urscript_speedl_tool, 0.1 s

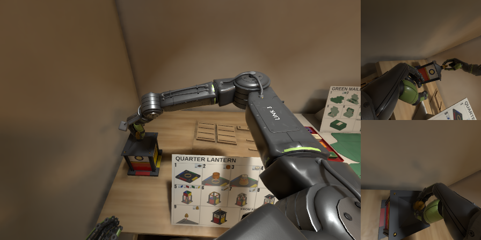R -182 446 404, 0 100 0, -79 0 61, 21, tips 15 30 124, 24 66 125, 6 65 125, -10 42 56, -22 42 51. L -203 524 95, 62 -8 78, 75 -26 -61, 26, tips 15 -27 124, 21 -67 125, 4 -67 126, -12 -68 122, -27 -70 109. Base. Camera 674, 0 66 75, 100 0 0

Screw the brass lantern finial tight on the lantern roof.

speedl(in_tool([0.000, 0.000, 0.000, 0.02, 0.00, 1.82]), a=5) # right
rq_move(240) # right
set_thumb([0.000, 0.000, 0.000]) # right
set_index([0.000, 0.000, 0.000]) # right
set_middle([0.000, 0.000, 0.000]) # right
set_ring([0.000, 0.000, 0.000]) # right
set_little([0.000, 0.000, 0.000]) # right
speedl(in_tool([0.000, 0.000, 0.000, 0.00, 0.00, 0.00]), a=5) # left
rq_move(187) # left
set_thumb([0.000, 0.000, 0.000]) # left
set_index([0.000, 0.000, 0.000]) # left
set_middle([0.000, 0.000, 0.000]) # left
set_ring([0.000, 0.000, 0.000]) # left
set_little([0.000, 0.000, 0.000]) # left
set_base([0.000, 0.000, 0.00])
